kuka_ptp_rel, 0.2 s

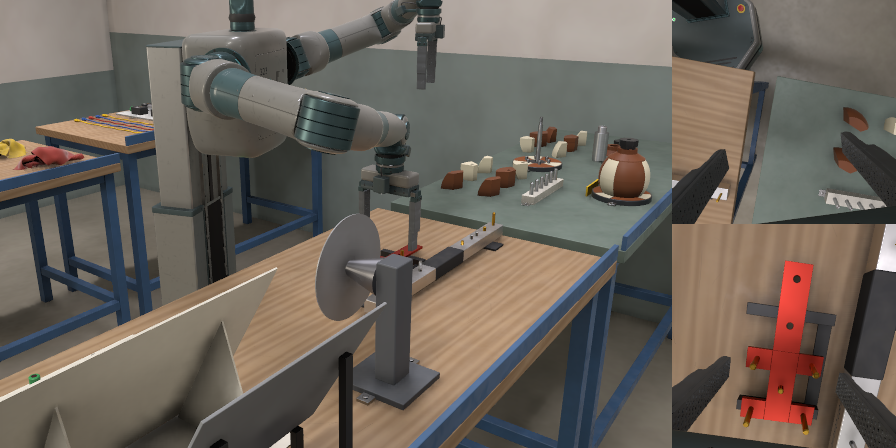R joints 88 37 -104 125 -101 78 19, 471 -141 77, 0 0 -100, 95 -33 0, 120. L joints 112 68 -83 121 -68 109 -123, 447 377 370, 0 0 -100, 0 100 0, 128. Torso joints 770. Base. Camera 830 -1605 648, -30 89 -33, 95 31 -1

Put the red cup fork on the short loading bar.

R: PTP_REL {A1 -1.66, A2 -0.09, A3 -0.77, A4 -0.69, A5 -2.01, A6 -0.79, A7 -0.10}
